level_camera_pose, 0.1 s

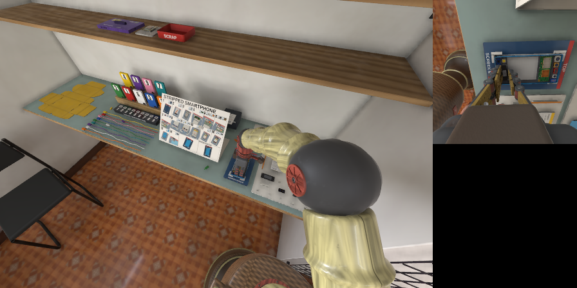R 127 772 410, 0 100 0, 37 0 93, 17. Camera 1613, 0 79 61, 100 0 0
R532693352500600500537500593017

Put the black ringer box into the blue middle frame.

R532694352500600500537500593018
